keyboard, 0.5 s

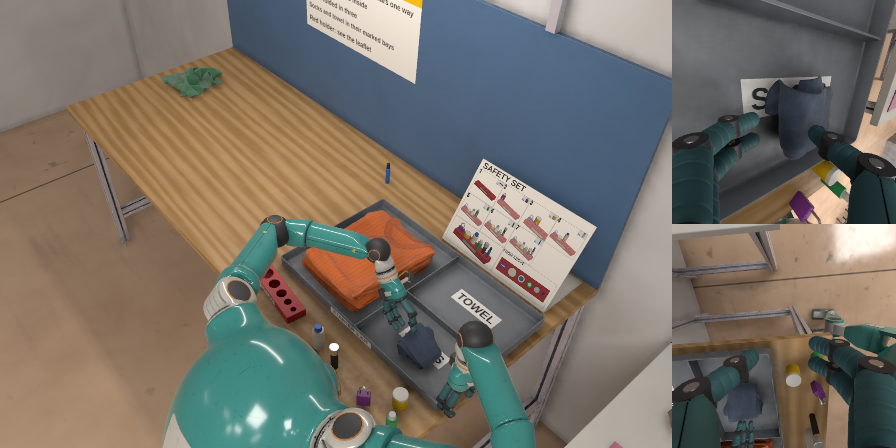R 272 1279 791, -1 100 1, -79 -1 -61, 50, tips 0 -34 146, 12 33 147, -12 32 147. L 187 1426 1125, 35 83 -45, 51 -56 -65, 49, tips 0 33 146, 12 -33 147, -12 -32 146. Base. Camera 1488, -1 68 74, 100 1 0

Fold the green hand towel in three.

L> a1 r41 w1 i3 j2
